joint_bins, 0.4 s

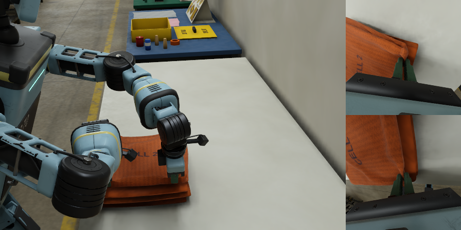R joints 99 37 -101 132 68 -62 95, 314 -47 889, 0 37 -93, 5 -93 -37, 7. L joints 107 -14 -107 52 90 -93 70, 510 -43 887, -1 35 -94, 5 -94 -35, 7. Torso joints 452. Base. Camera 483 -1129 1584, 3 91 -41, 100 -4 -3

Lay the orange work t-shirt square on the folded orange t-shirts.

127 129 126 128 127 126 127 18 125 125 128 123 127 130 126 16 128 128 128 128
